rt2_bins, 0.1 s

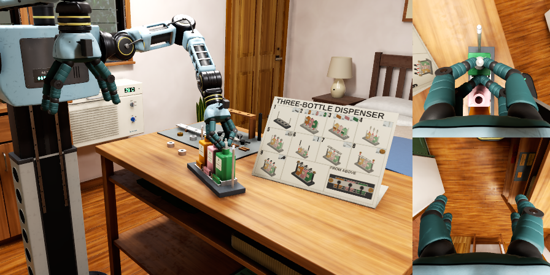R 555 -125 383, 0 0 -100, 0 100 0, 112, tips 19 -66 131, 19 66 131, -19 66 131, -19 -66 131. L 446 386 147, 47 -17 -86, -31 -95 2, 5, tips 18 8 131, 19 -13 130, -19 -6 130, -19 4 130. Base. Camera 1277 -443 548, -70 64 -31, 67 74 1

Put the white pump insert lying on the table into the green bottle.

0 128 128 128 128 128 128 0 128 128 128 128 128 128 128 128 128 128 128 128 128 128 128 128 128 128 255 128 136 132 128 115 136 128 117 136 128 140 137 128 128 128
